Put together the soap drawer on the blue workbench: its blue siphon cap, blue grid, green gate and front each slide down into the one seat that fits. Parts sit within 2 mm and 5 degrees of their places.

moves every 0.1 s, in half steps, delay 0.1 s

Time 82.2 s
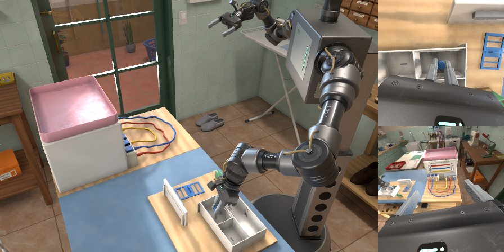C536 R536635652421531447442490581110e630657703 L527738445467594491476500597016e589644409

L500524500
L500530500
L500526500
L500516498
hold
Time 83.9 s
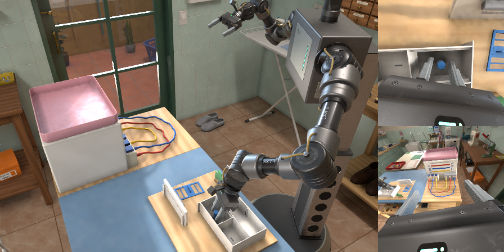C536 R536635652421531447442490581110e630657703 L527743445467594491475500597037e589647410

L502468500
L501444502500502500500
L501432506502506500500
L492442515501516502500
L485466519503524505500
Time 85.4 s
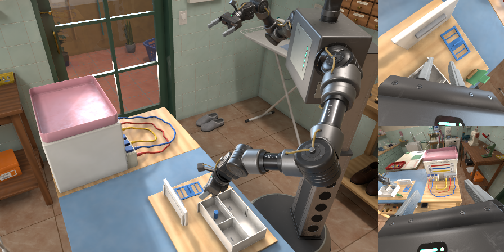C536 R536634651421531447442490581110e630657703 L515729462458586527545493589037e589642408

L477498534504538509500
L477498534506540510500
L477498534506540510500
L476498531505540512500
L477498534506538510500
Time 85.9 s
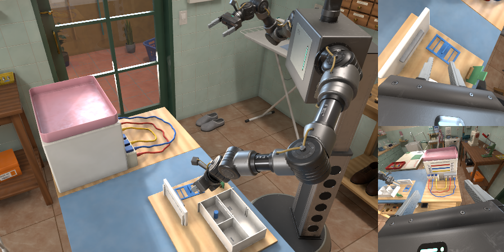C536 R536635652421531447442490581110e630657703 L509729470463581545573495569037e583644412

L480500532504538509500
L480500530504538509500
L481502526504534509500
L487518519502526507500
L490534514503518505500
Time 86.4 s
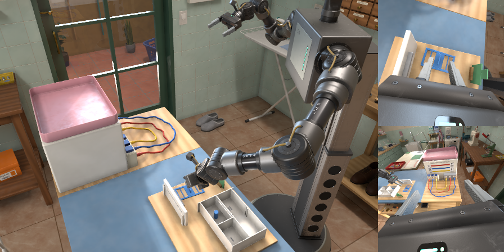C536 R536635652421531447442490581110e630657703 L504730477472577557590500544037e575645418

L495540511
L496534507500502500500
L499520506
L500508502
hold
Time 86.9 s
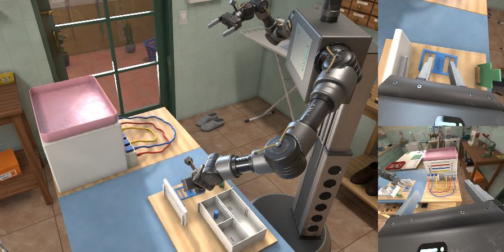C536 R536635652421531447442490581110e630657703 L503737479474577559591500540037e573649422

hold
hold
L500510502
L496522507
L495532511
L495536513
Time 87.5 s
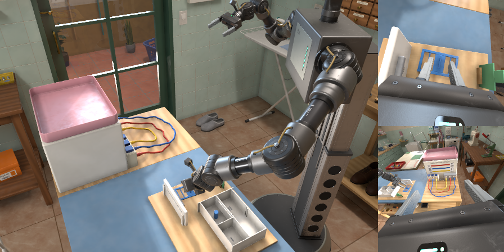C536 R536635652421531447442490581110e630657703 L503741480474577559591500540037e572652425

L495532513
L495526511
L499516506
hold
hold
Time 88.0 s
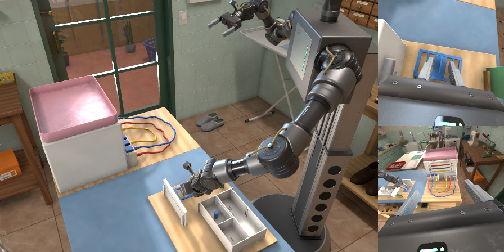C536 R536635652421531447442490581110e630657703 L502746482474577559591500541037e570655428

hold
L500498500500500500462
hold
hold
L500500500
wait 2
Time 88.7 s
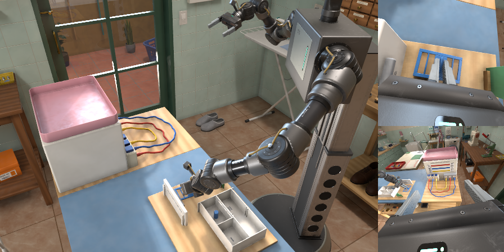C536 R536635652421531447442490581110e630657703 L502746482474577559591500541003e570655428

hold
hold
L500492500
L500480500
L500454500
L500428498500498500500
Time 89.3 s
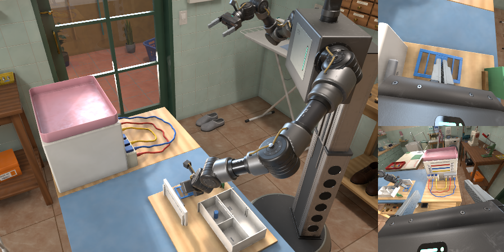C536 R536635652421531447442490581110e630657703 L502742482474577559591500541003e571653426

L501416494500492500500
L507424487500486500500
L513446482500478500500
L516470477500468500500
L517490473502462500500
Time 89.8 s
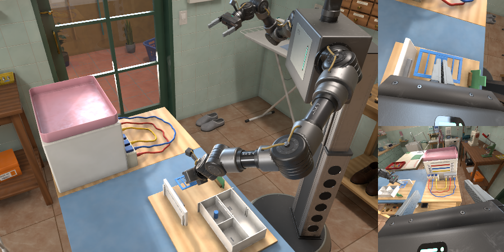C536 R536635652421531447442490581110e630657703 L504726479465577553584500554003e578645416

L516496469502460500500
L516498469502460500500
L518498469500460500500
L520500470500462500500
L520500468500460500500
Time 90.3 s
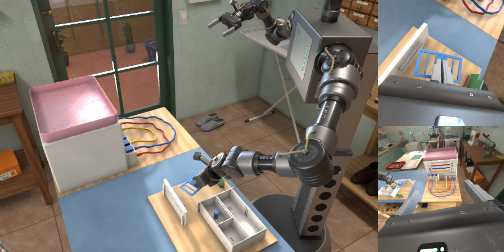C536 R536635652421531447442490581110e630657703 L508726471449577539561500579003e589645410

L520500468500460500500
L520500468500460502500
L520500468500460502500
L520500468500460500500
L520498468500460500500
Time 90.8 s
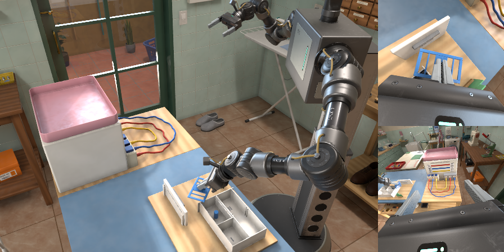C536 R536635652421531447442490581110e630657703 L513726463438576519530500595003e595645406

L523500466500460500500
L522500468500460500500
L522500468500460500500e502498499
L523500466498460500500
L523500466498460500500
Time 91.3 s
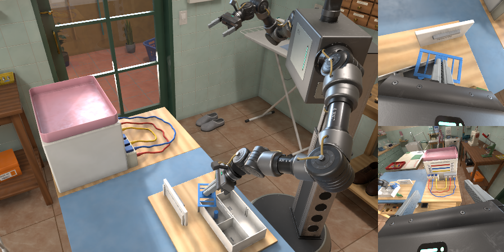C536 R536635652421531447442490581110e630657703 L519725455436576497495500600003e598645405

L523500466500460500500
L524500469500460500500
L524500469500460500500
L524500469500462500500
L521504472500468500500
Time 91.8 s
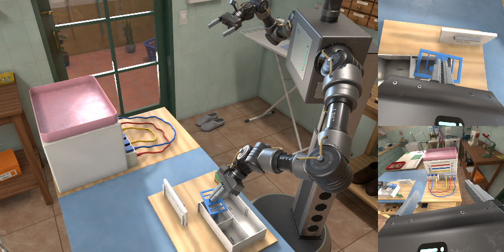C536 R536635652421531447442490581110e630657703 L525725447440576476462499593003e597647406

L515508479498476500500
L509516488499484498500
L505522495
L502524499
L500518500
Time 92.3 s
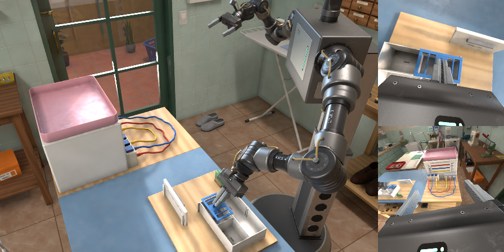C536 R536635652421531447442490581110e630657703 L527729444444577468451500587003e596650408

L500510500
L500504500
hold
hold
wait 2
L499500504502502509500
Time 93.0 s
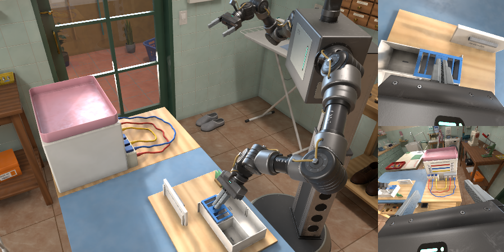C536 R536635652421531447442490581110e630657703 L527731444444577468451500587003e596650409

L497500503502502515500
L498502500501500513500
L499502498
L500504500
L502504500500500502500
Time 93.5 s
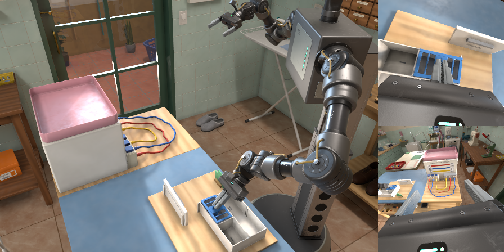C536 R536634651421531447442490581110e630657703 L527731444439573469451496587003e598650407

L504502499
L507502498500500498500
L502506500499500494500
L500510500498500489500
L500512500498500489500
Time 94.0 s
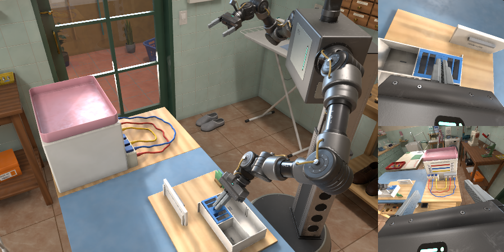C536 R536635651421531447442490581110e630657703 L527733444440574469452497587003e597651408

L500510498500500492500
L500506500
hold
hold
hold
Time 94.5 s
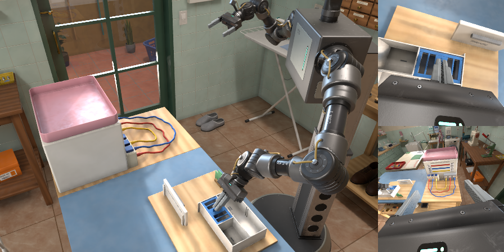C536 R536635652421531447442490581110e630657703 L527734444444577469451500587003e597651409

hold
L500502500500500500535
hold
hold
L498502500
hold
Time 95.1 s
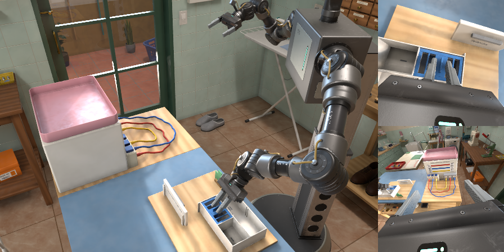C536 R536635652421531447442490581110e630657703 L527734444444577469452500587037e597652409

hold
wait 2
L504486501
L507472504
L507460506500502500500
L504462509500506500500
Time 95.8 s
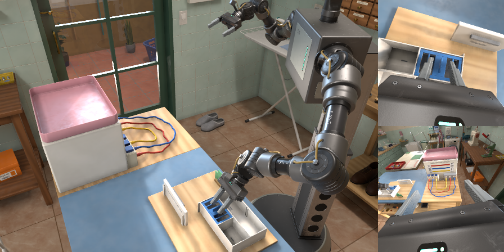C536 R536635652421531447442490581110e630657703 L528731445444577469452500588038e597650408

L502474515500516500500
L504488526500524498500
L505496532499532498500
L503494538500538500500
L505496540500542500500
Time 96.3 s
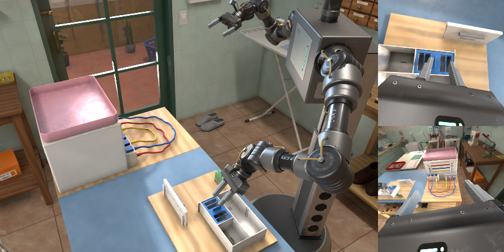C536 R536635652421531447442490581110e630657703 L529726450440577480469501595038e600646405

L505496540500542500500
L505496540500540498500
L505496540500540498500
L505496540500540498500
L507496541500542500500
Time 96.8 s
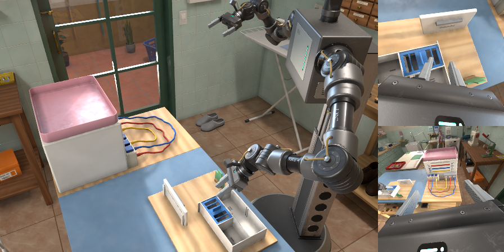C536 R536635652421531447442490581110e630657703 L530725460437578502503501600038e602644403

L507494541500542500500
L508496541500540498500
L507496541500540498500
L508496541500540498500e487490501
L509496539500540498500
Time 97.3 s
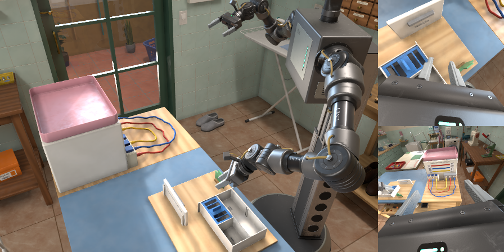C536 R536635652421531447442490581110e630657703 L532724471442578523538501593038e602642403

L509496539500540498500
L509496539499542498500
L509496539498542500500
L509496537500540500500
L511496538500540498500
